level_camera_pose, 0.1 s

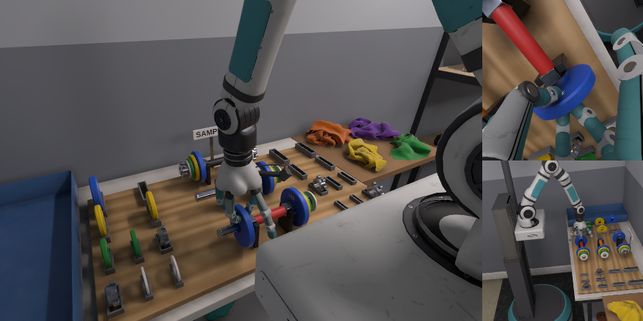R 3 437 506, 4 100 2, -88 5 -47, 12, tips 0 -16 146, 89 -29 145, 7 11 145, -7 11 146, -89 -29 145. Base. Camera 561, 1 50 87, 100 -1 0
R501609377504600502412505453012t500500500i500500500m500500500r500500500l500500500 B500500500

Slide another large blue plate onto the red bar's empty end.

R501609377504600502412505453014t500528479m499478488r501477487
